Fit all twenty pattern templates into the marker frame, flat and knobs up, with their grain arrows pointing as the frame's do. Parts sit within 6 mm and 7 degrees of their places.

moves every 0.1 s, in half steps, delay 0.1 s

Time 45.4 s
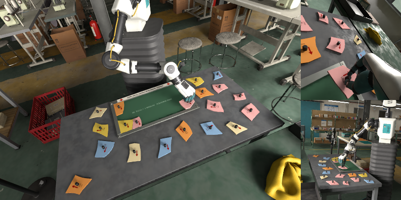C546 R533671406500600499580499440002t515534624i516558625m507544566r490542558l478541553e436609433

R491518518500492500500
hold
hold
R501498502
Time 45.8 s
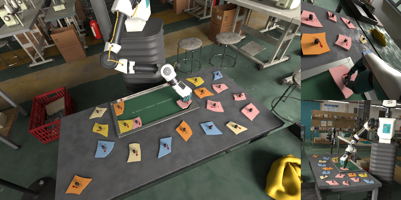C546 R530674409500600500583499444002t516534625i516558625m507544566r490542558l478541553e432610437

hold
Rt499506498
hold
R503498501
hold
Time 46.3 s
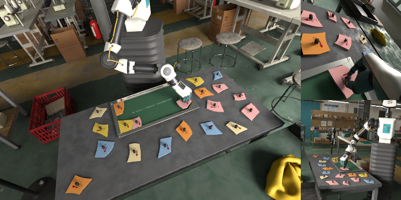C546 R530675409500600500583500444002t516534624i516558625m507544566r490542558l478541553e432610437

hold
R503498501
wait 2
R502500503499494498500
R502502503496488498500
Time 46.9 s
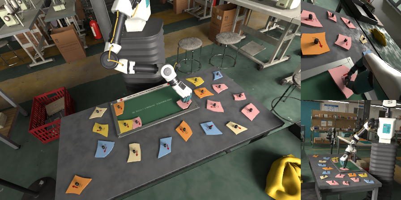C546 R531675409501600500583499445002t515534624i516558625m507544566r490542558l478541553e432610437

R502508503496490498500
R501512502
R504508502
R506504501
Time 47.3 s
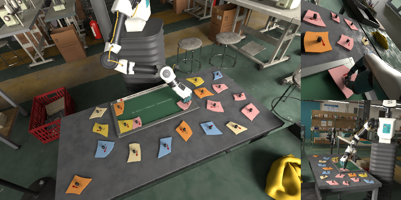C546 R531677409502600498586497449002t515534624i516558625m507544566r490542558l478541553e432611438

R507502500
R506502498
hold
R503498501
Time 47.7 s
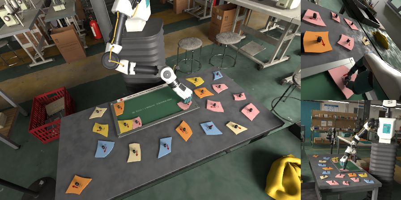C546 R532678409502600498586497449002t515533624i516557625m507544566r490542558l478541553e433612439

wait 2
Rt500503499i500497499
R503496501t500501500i500501500
Rt500498500i500502500
Rt500496500i500504500
R502492503t500490500i499511500m500500502r500500502l500500501
R502482503t500490500i499511500m500499505l501498503
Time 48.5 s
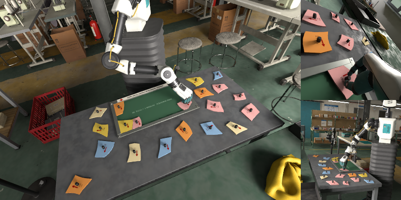C546 R532678408502600498586497449006t515531625i516559625m507544566r490542558l478541553e433612439

R501472502t500495500l500498503
R502464499500502500500m500500505r500500502l500500502
R500460493500510500500m500500502r500500502l500500502
R499462484500522500500m500500502
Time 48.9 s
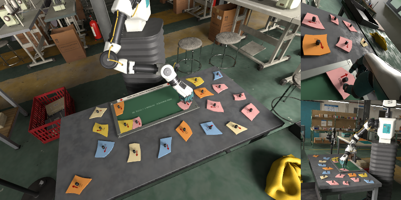C546 R532673408502600498586497449019t515523625i515570625m507543571r490541561l478539556e432608435

R496474469501536502500m499500502r500500502l500500502
R494488458501550502500r500500502
R491496448501562502500r500500502l501500502
R491498443500570500500r500500502
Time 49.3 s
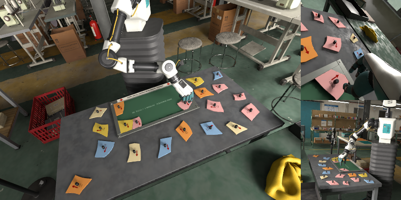C546 R531668402501600498572498430018t515523625i515570625m506543573r490541563l478540558e433605431

R489498437500574500500
R489498437499574503500r500499501
R491498436499574503500
R492498438501574502500
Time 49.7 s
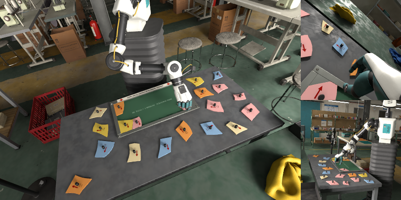C546 R528668390501600499529499404019t515523625i515570625m506543574r490541565l479539560e442612434

R489498437500574500500
R487498439500574500500
R487498439501574502500
R490500439501572502500
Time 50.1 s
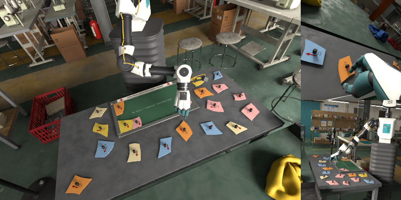C546 R526668376500600499477500403019t515523625i515570625m506543574r490540566l479539560e457616434

R490508446500564500500
R491520458498552501500
R493528471498538501500
R496528483500524500500
